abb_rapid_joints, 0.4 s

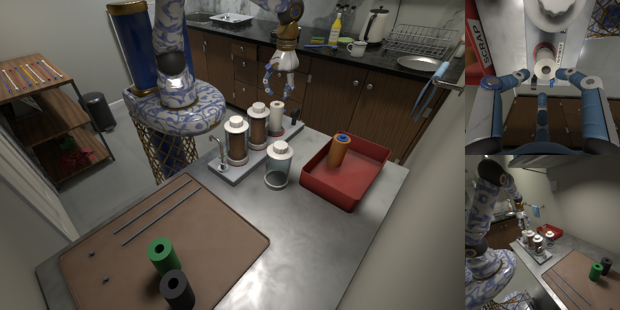R joints 23 29 66 110 -31 61 -97, 420 195 203, 0 0 -100, -89 45 0, 49, tips 0 -32 147, 28 16 147, -29 16 147. Torso joints 577. Base. Camera 818 -453 582, -53 52 -67, 73 69 -4
MoveAbsJ [23.2,29.4,65.7,109.8,-30.7,61.2,-97.5], vmax, fine, tool0;
g_MoveTo 49.2;
Set_thumb [0.0,-31.9,146.9];
Set_index [28.3,16.5,147.2];
Set_middle [-28.8,16.4,146.9];
Set_torso [577.4];
Set_base [0.0,0.0,0.0];

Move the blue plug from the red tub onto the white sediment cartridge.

MoveAbsJ [11.4,38.6,60.1,90.8,-34.5,71.0,-98.8], vmax, fine, tool0;
g_MoveTo 27.7;
Set_thumb [0.0,-19.8,145.0];
Set_index [16.2,9.4,144.7];
Set_middle [-15.9,9.6,144.6];
Set_base [-0.2,0.1,0.0];
